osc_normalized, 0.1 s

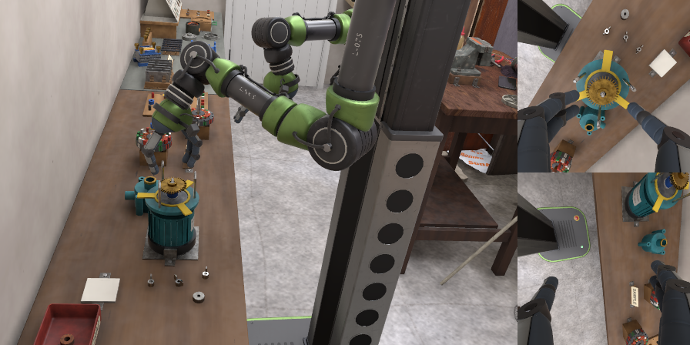R 152 -162 1040, 28 11 -95, 96 -4 28, 126, tips 0 -75 146, 12 74 147, -12 74 147. L 389 19 1026, 0 0 -100, 87 50 0, 67, tips 0 42 145, 12 -42 146, -12 -42 146. Base. Camera 388 1026 1607, -17 -85 -51, -99 14 9

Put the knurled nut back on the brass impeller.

[0.000, 0.000, 0.000, 0.000, 0.000, 0.000, -1.00, 0.000, 0.000, 0.000, 0.000, 0.000, 0.000, 0.000, 0.000, 0.000, -0.023, 0.088, 0.036, 0.000, 0.000, -0.042, 0.12, 0.000, -0.058, 0.000, 0.000, 0.054, 0.000, 0.000, 0.054, 0.000, 0.000, 0.000, 0.000]
